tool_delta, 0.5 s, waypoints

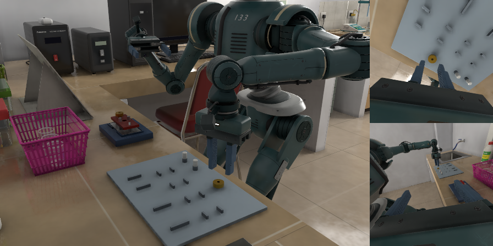R -116 206 1225, 41 20 -89, -90 -3 -43, 110. L 76 361 674, 0 100 0, -78 0 62, 33. Base. Camera 421, 0 36 93, 100 1 0

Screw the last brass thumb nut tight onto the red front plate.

R500500500 L506502535501500500500 B500500500
